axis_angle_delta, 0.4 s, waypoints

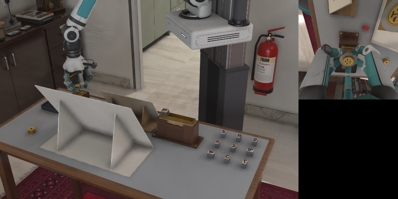R 623 -2 135, 0 0 -100, 100 -8 0, 41, tips 0 -28 146, 27 -9 146, 17 23 146, -17 23 146, -26 -8 145. Base. Camera 738 1524 880, -25 -84 -48, -95 30 -3

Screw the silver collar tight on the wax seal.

position: 0.0 0.0 0.2; rotation: 0.00 0.00 -1.00 49.6; gripper: 2.6; thumb: 0.0 2.2 -1.1; index: -2.9 0.9 -1.8; middle: -1.9 -2.4 -1.8; ring: 2.1 -2.5 -1.9; little: 2.8 1.0 -1.7
base: 0.0 0.0 0.0
